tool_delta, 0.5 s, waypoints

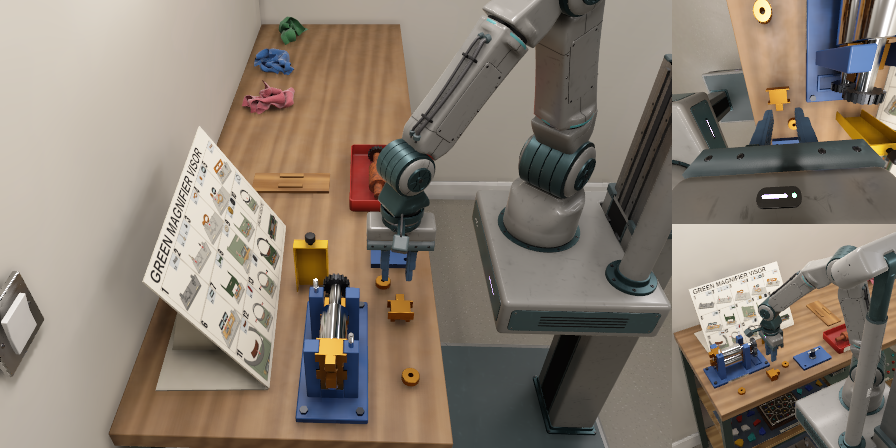R 96 709 703, 0 100 -1, -100 0 4, 30. Base. Camera 1684, -1 65 76, 100 2 0

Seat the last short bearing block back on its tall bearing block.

R474488544500499500500 B500500500
